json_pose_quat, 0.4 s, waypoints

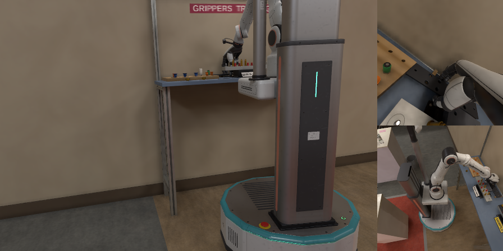R 665 115 877, 4 1 -100, 98 21 4, 67, tips 22 45 177, 30 133 178, 6 133 177, -14 53 84, -30 53 78. Base. Camera -1202 552 934, 97 -7 -21, -9 -100 -5
{"arm": {"position": [0.665, 0.115, 0.877], "rotation": [0.013, 0.630, 0.776, 0.015], "gripper": 0.067, "thumb": [0.022, 0.045, 0.177], "index": [0.030, 0.133, 0.178], "middle": [0.006, 0.133, 0.177], "ring": [-0.014, 0.053, 0.084], "little": [-0.030, 0.053, 0.078]}, "base": [0.000, 0.000, 0.000]}

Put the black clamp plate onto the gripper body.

{"arm": {"position": [0.668, 0.115, 0.878], "rotation": [0.008, 0.629, 0.777, 0.010], "gripper": 0.038, "thumb": [0.023, 0.067, 0.173], "index": [0.030, 0.114, 0.178], "middle": [0.006, 0.121, 0.178], "little": [-0.029, 0.053, 0.078]}}
